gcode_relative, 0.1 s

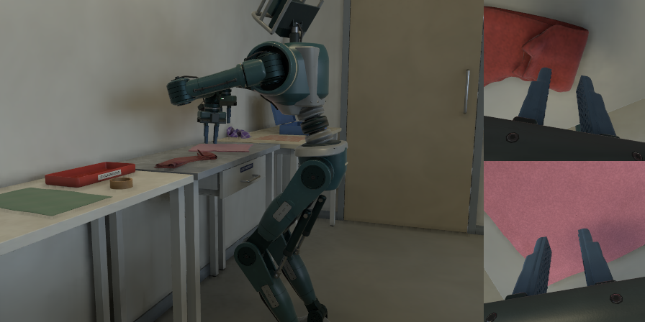R 463 -303 915, 0 1 -100, 100 0 0, 30. L 373 30 854, 5 4 -100, -69 -72 -7, 28. Base. Camera -451 1660 1048, 38 -91 -15, -92 -39 0

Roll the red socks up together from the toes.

T2 G91 G1 X-0.6 Y-0.1 Z-0.4 A0.2 B-0.1 C0.0 S27.9
